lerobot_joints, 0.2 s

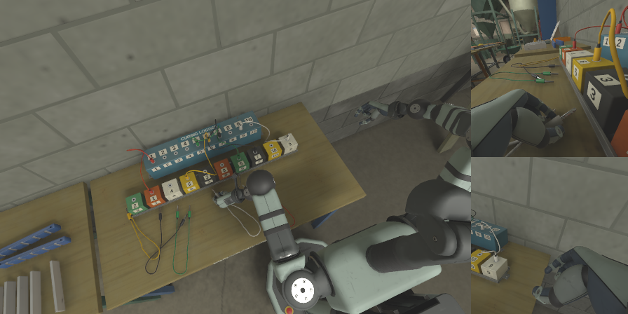R joints 159 17 -35 109 -45 -16 6, 505 -307 1074, 7 57 -82, 99 -14 -1, 15, tips 13 20 104, 12 59 106, 6 36 62, -8 34 55. L joints 106 -3 13 97 63 8 129, 519 331 813, 63 23 -74, 35 -94 0, 6, tips 13 -25 104, 13 -52 105, 5 -36 62, -8 -34 54. Torso joints 704. Base. Camera 116 325 1915, 45 -12 -89, -37 -93 -6
{"right_j1.pos": 159.2, "right_j2.pos": 17.4, "right_j3.pos": -34.5, "right_j4.pos": 108.8, "right_j5.pos": -45.0, "right_j6.pos": -15.6, "right_j7.pos": 5.7, "right_grip.pos": 19, "right_thumb_x.pos": 12.5, "right_thumb_y.pos": 19.8, "right_thumb_z.pos": 104.4, "right_index_x.pos": 12.5, "right_index_y.pos": 59.3, "right_index_z.pos": 105.5, "right_middle_x.pos": 5.6, "right_middle_y.pos": 36.1, "right_middle_z.pos": 61.8, "right_ring_x.pos": -8.4, "right_ring_y.pos": 33.9, "right_ring_z.pos": 55.3, "left_j1.pos": 106.2, "left_j2.pos": -2.5, "left_j3.pos": 13.4, "left_j4.pos": 97.3, "left_j5.pos": 63.3, "left_j6.pos": 8.1, "left_j7.pos": 128.8, "left_grip.pos": 8, "left_thumb_x.pos": 13.0, "left_thumb_y.pos": -25.4, "left_thumb_z.pos": 103.7, "left_index_x.pos": 13.4, "left_index_y.pos": -52.1, "left_index_z.pos": 104.8, "left_middle_x.pos": 5.3, "left_middle_y.pos": -36.1, "left_middle_z.pos": 61.9, "left_ring_x.pos": -8.5, "left_ring_y.pos": -33.9, "left_ring_z.pos": 53.8, "t1.pos": 703.8, "forward.pos": 0.0, "left.pos": 0.0, "turn_left.pos": 0.0}

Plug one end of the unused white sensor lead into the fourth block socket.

{"right_j1.pos": 158.9, "right_j2.pos": 17.4, "right_j3.pos": -34.2, "right_j4.pos": 108.4, "right_j5.pos": -44.9, "right_j6.pos": -15.6, "right_j7.pos": 6.0, "right_grip.pos": 19, "right_thumb_x.pos": 12.5, "right_thumb_y.pos": 19.2, "right_thumb_z.pos": 104.8, "right_index_x.pos": 12.4, "right_index_y.pos": 59.0, "right_index_z.pos": 105.5, "right_middle_x.pos": 5.6, "right_middle_y.pos": 36.2, "right_middle_z.pos": 62.0, "right_ring_x.pos": -8.4, "right_ring_y.pos": 34.2, "right_ring_z.pos": 55.1, "left_j1.pos": 104.5, "left_j2.pos": -2.7, "left_j3.pos": 13.0, "left_j4.pos": 95.1, "left_j5.pos": 62.6, "left_j6.pos": 8.2, "left_j7.pos": 128.3, "left_grip.pos": 3, "left_thumb_x.pos": 13.0, "left_thumb_y.pos": -30.4, "left_thumb_z.pos": 102.7, "left_index_x.pos": 13.4, "left_index_y.pos": -46.1, "left_index_z.pos": 103.8, "left_middle_x.pos": 5.3, "left_middle_y.pos": -36.1, "left_middle_z.pos": 60.9, "left_ring_x.pos": -8.5, "left_ring_y.pos": -33.9, "left_ring_z.pos": 54.8, "t1.pos": 703.5, "forward.pos": 0.0, "left.pos": 0.0, "turn_left.pos": 0.0}
